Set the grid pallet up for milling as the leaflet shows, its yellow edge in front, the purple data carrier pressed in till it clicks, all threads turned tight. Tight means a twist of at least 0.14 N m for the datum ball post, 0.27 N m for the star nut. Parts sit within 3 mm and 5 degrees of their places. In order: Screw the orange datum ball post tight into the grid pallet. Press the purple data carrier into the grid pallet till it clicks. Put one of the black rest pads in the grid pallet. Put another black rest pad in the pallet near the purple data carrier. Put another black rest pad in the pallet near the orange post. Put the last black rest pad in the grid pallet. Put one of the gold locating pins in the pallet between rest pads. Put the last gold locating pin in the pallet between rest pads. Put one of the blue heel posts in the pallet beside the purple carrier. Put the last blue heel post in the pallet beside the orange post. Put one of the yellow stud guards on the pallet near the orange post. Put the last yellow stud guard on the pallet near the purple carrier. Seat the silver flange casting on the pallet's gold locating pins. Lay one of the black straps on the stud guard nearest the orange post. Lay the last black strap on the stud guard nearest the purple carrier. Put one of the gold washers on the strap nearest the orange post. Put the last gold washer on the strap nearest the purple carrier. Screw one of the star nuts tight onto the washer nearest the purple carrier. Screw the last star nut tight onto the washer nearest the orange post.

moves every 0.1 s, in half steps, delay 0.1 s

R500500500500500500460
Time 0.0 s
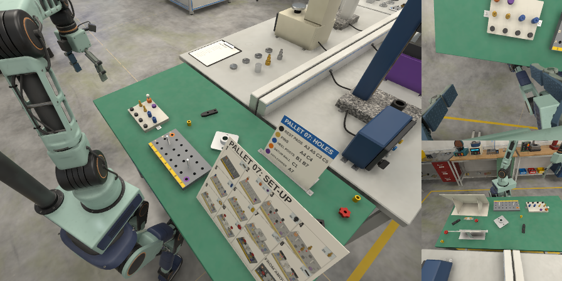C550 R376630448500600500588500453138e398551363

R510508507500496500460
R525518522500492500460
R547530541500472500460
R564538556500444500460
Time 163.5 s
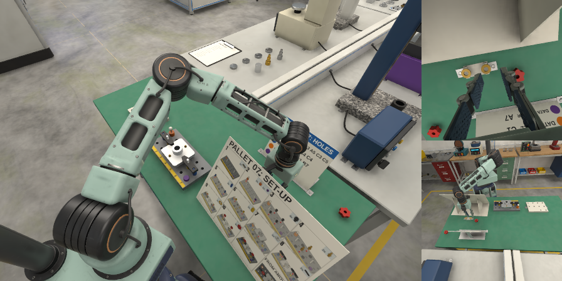C550 R555684342499600501435499576038e478582366

R502520493
R500510500
hold
R500500500
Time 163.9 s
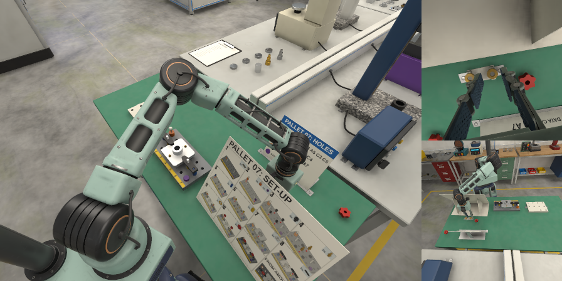C550 R555688340500600500435500576038e479583366

hold
hold
R501508502e499512504
R501520502
R501524502
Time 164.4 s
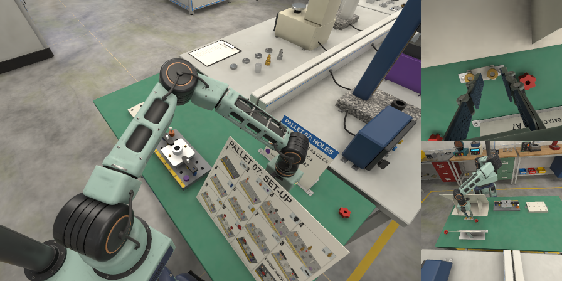C550 R555689340500600500435500576038e479585367

R502516501
R500508500
hold
R500500500
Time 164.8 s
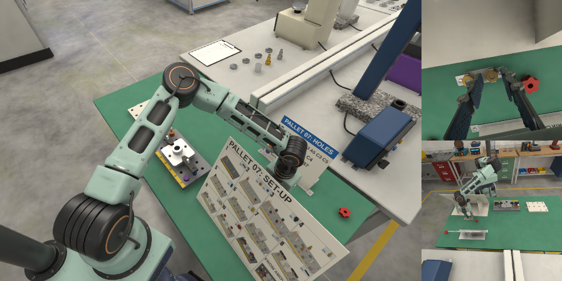C550 R556693341500600500435500576038e480586367

hold
R500500500500500500462
hold
hold
hold
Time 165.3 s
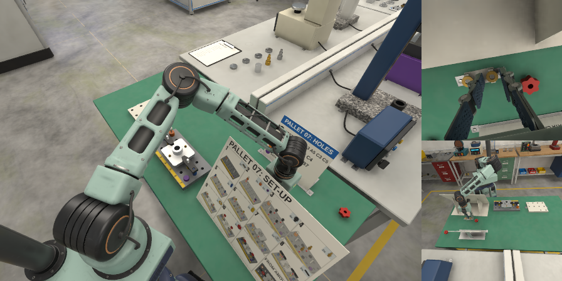C550 R556693341500600500435500576024e480586367

hold
hold
R500498500
R503482503
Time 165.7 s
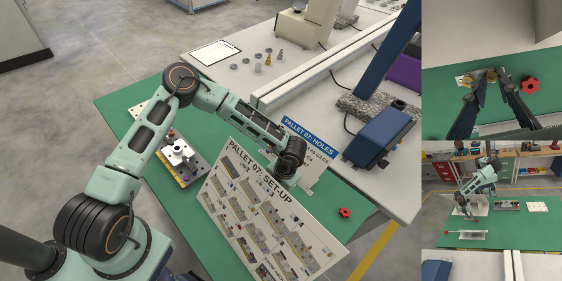C550 R556693341500600500435500576023e480586367

R505462509
R505448532
R503446562e471486508
R488452581
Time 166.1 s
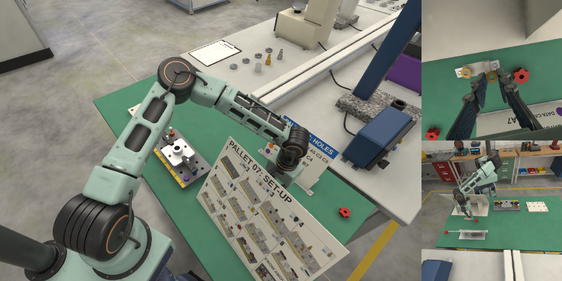C550 R556683348500600500435500576023e476582367

R469462588
R453468584500498500500
R440472580500496500500e430486516
R432476576500486500500e427486513
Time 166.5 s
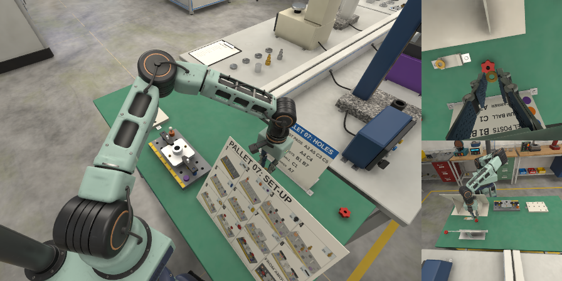C550 R547675366500600500434500575023e462579371

R429478570501474502500e429480506
R423480564501462502500e430476502
R420482561501454502500e429476498
R415482560500448500500e427474492
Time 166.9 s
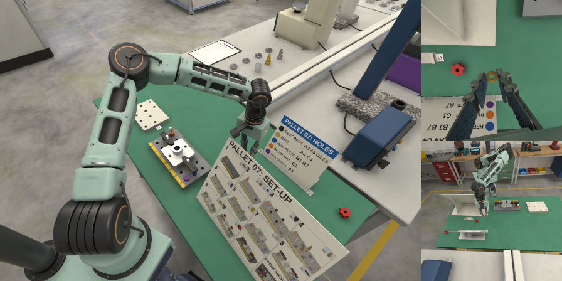C550 R530670380500600500416500555023e446574371

R414484556500446500500e430474487
R411484553501446502500e431474484
R409486547501448502500
R407486546501448502500
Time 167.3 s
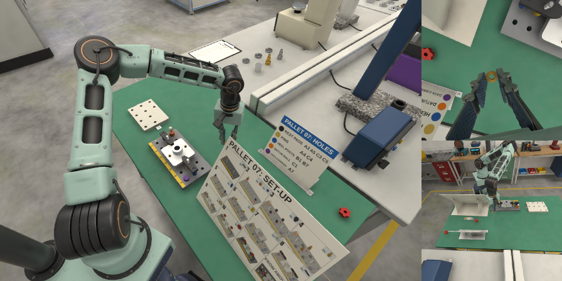C550 R510667391500600500402500517023e430568367

R404488542498448501500
R403488540498448501500e436482473
R403490538500446500500e440482472
R401492533501446502500e443480469
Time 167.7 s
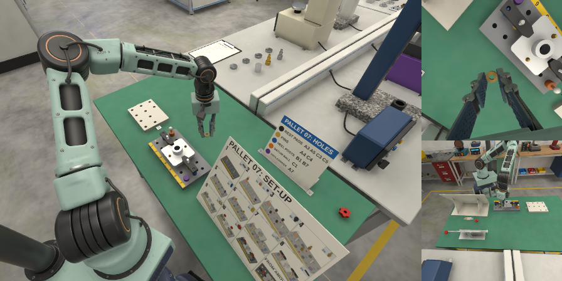C550 R489665400501600500403501477023e416563361

R402494528501448502500e449480467
R401498524501454502500e451484466
R398502523500462500500
R399512517500472500500
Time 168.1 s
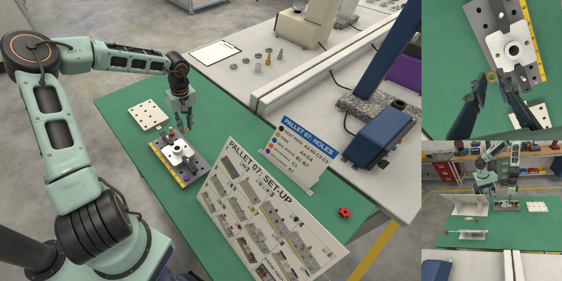C550 R468664405500600500416500445023e405560353

R403522511501484502500
R431532505501494502500
R459540501
R484534501e487520506
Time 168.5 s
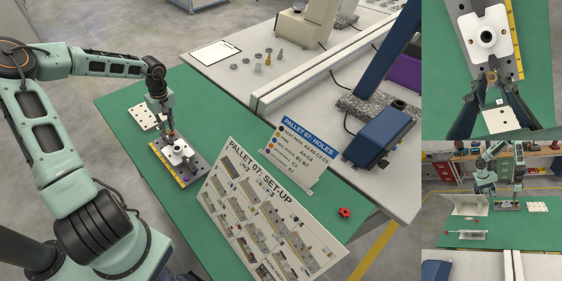C550 R452670407500600500421500439023e397561349

R496522499
R500510500
hold
hold
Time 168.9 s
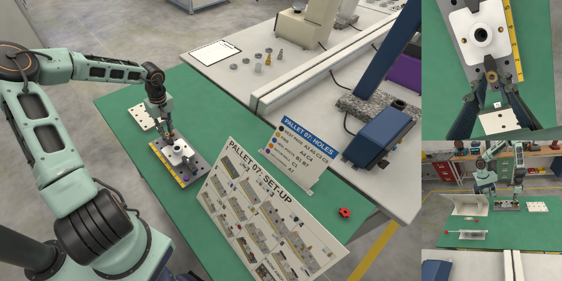C550 R451674407500600500421500439023e397563350

hold
R500502500
R499506498
R499508498
R500510500
R500512500
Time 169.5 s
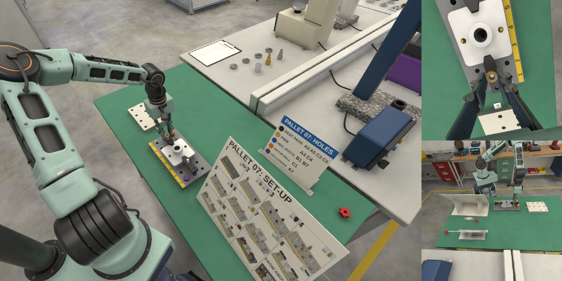C550 R451675406500600500421500439023e397564351

R498512501
R500512500
R500512500
R500510500
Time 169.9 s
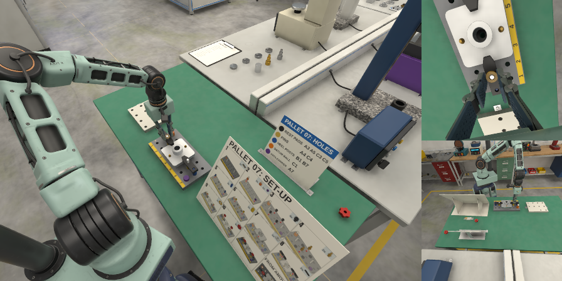C550 R451677406500600500421500439023e397565352

R500510500
R500508500
hold
hold
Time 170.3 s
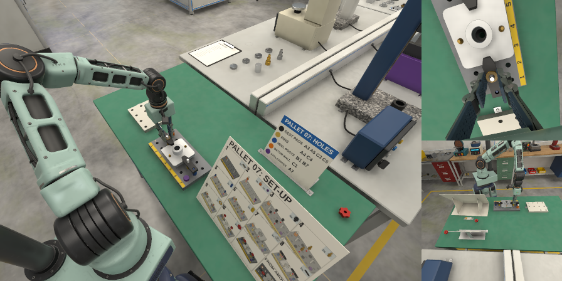C550 R451679406500600500421500439023e397566352

R500500500500500500515
hold
hold
hold
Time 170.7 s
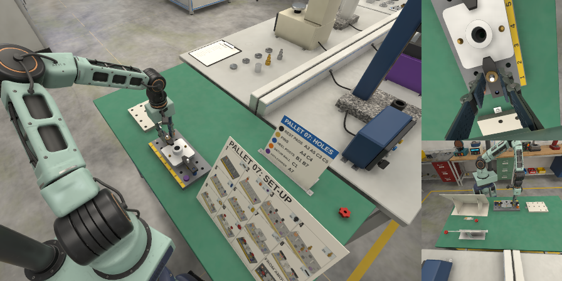C550 R451679406500600500421500439038e397566352

R500498500
R500480500
R502456499
R524444497
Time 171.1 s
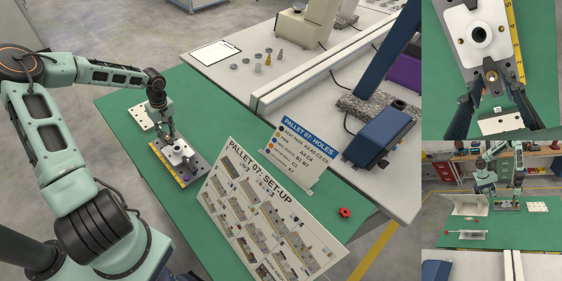C550 R451676406500600500421500439038e397563350

R554446493498504501500e526480503
R585460490498516501500e538492518
R600480486500528500500e548502530
R608492479500542500500e552510537
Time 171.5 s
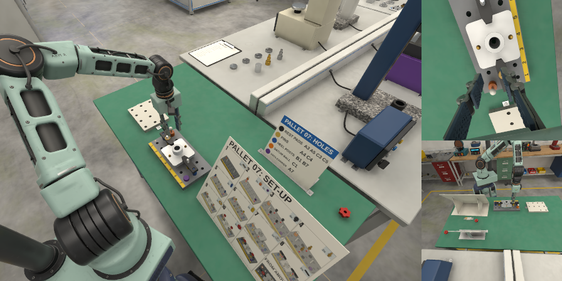C550 R465666405500600500416500446038e405561354

R612498476500556500500e555518540
R607504473500560500500e557522538
R608506469499560498500e561524537
R605506466499560498500e564524534
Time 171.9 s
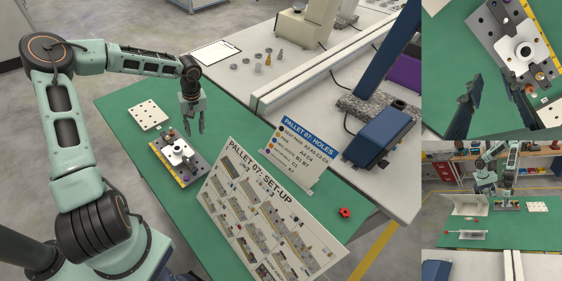C550 R489666400500600500401500484038e418565362

R601508461500560500500e565524531
R600508457500560500500e566526527
R599510453499560498500e569526524
R597512447499560498500e570524519
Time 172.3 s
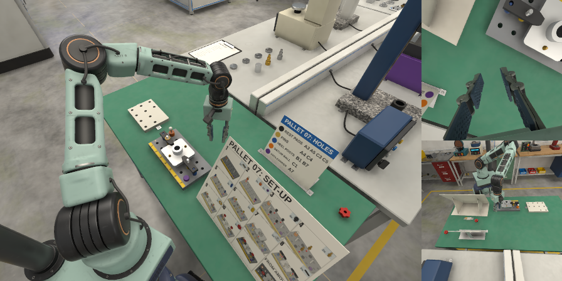C550 R511668391499600500405499530038e433571369

R595512441501560498500e573524514
R590512437502552499500e573522508
R584512432500542500500e574520504
R582514424499526498500e575516499
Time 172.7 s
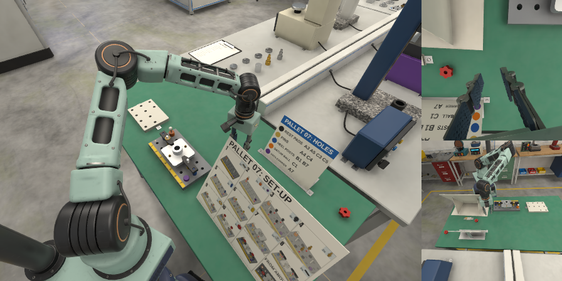C550 R531670378499600500425499566038e450576371

R577516422499512498500e573510494
R570516417e574510489
R564516413e570508484
R559520408e570510482
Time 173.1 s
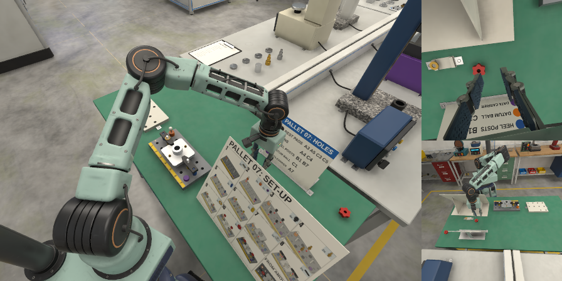C550 R548674361499600500431500573038e467578369

R552522406e569508478
R546528406e566512477
R541534405e566518475
R530538423e553522481
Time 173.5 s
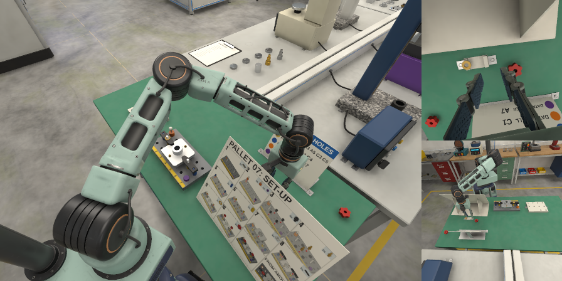C550 R559680341499600500431499572038e482581364

R520540446
R509534473
R504522491
hold
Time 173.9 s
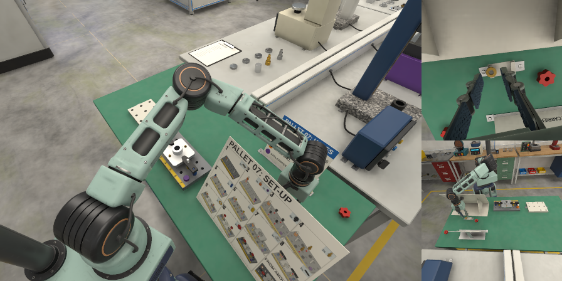C550 R563687330500600500431500572038e488585362

R501502502
hold
hold
R499512502
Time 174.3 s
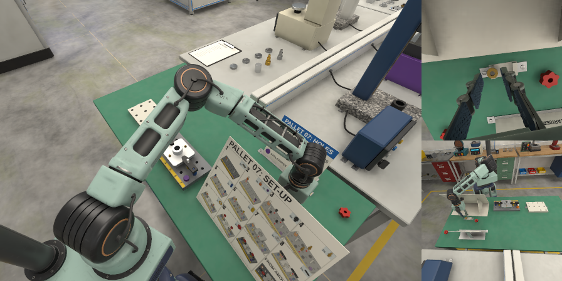C550 R563688331500600500431500572038e488585362

R499524502
R501524502
R502516499
R500508500
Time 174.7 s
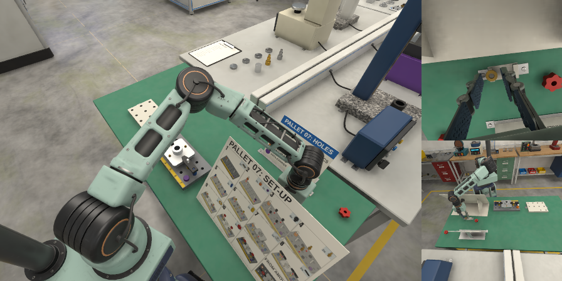C550 R563692331500600500431500572038e489587362

hold
hold
hold
R500500500500500500462
hold
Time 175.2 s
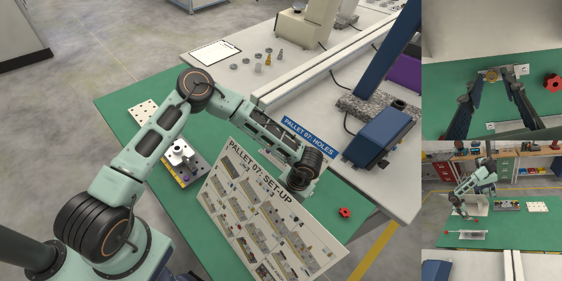C550 R563693331500600500431500572036e489587362

hold
hold
hold
hold
